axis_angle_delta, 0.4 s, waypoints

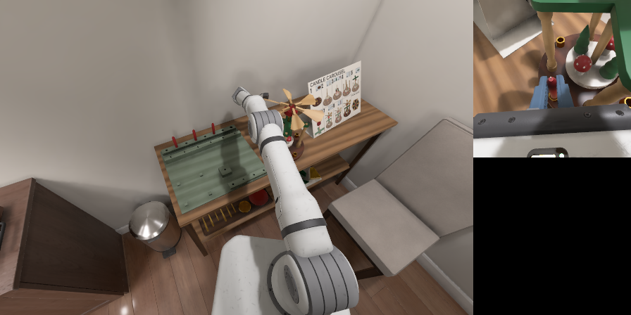R 780 60 98, 3 -76 -64, -100 -4 0, 13. Camera -2 159 776, 61 7 -79, 12 -99 0

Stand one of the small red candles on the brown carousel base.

position: 0.0 0.0 -0.4; rotation: -0.61 -0.01 0.79 0.4; gripper: 0.8
